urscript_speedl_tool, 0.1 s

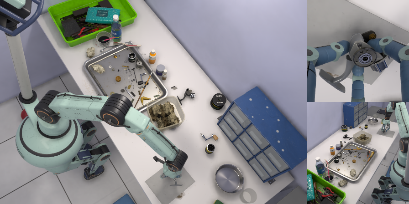R 192 1459 337, 0 100 0, 84 0 54, 27, tips 0 -20 145, 21 11 145, -17 10 145. Camera 1513, 7 89 45, 100 -7 0

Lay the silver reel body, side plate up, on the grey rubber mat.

speedl(in_tool([-0.044, -0.005, 0.070, 0.04, 0.00, 0.17]), a=5)
rq_move(234)
set_thumb([0.000, 0.000, 0.000])
set_index([0.000, 0.000, 0.000])
set_middle([0.000, 0.000, 0.000])
